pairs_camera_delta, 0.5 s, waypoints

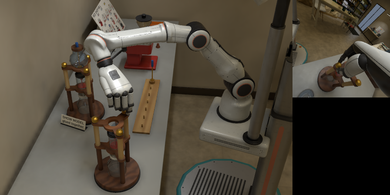R -92 48 1484, 5 82 57, 55 45 -70, 8, tips 18 47 177, 26 88 179, 10 63 99, -14 59 88, -30 57 79. Base. Camera 1244, -1 -81 -59

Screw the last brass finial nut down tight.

position x=+0 y=-1 z=+0 rotation rx=+0.1 ry=+0.0 rz=+0.1 grip=+8 thumb thumb_x=+2 thumb_y=-6 thumb_z=+0 index index_x=-2 index_y=+5 index_z=-1 middle middle_x=+0 middle_y=+0 middle_z=+0 ring ring_x=+0 ring_y=+0 ring_z=+0 little little_x=+0 little_y=+0 little_z=+0 | base forward=+0 left=+0 turn_left=+0.0
